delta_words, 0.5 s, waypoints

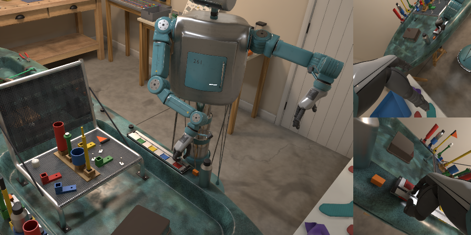R 92 1059 1219, 3 100 2, -80 3 -60, 7, tips 18 31 106, 18 63 108, 6 43 74. L 570 711 1119, 25 95 18, 76 -31 57, 96, tips 15 12 123, 21 -106 124, 4 -106 125. Base. Camera 1066, 4 55 83, 100 -6 0

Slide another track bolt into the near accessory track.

R left 36 up 68 near 4 tipnear 1 tipleft 1t500499500i500499500m500500500 L right 0
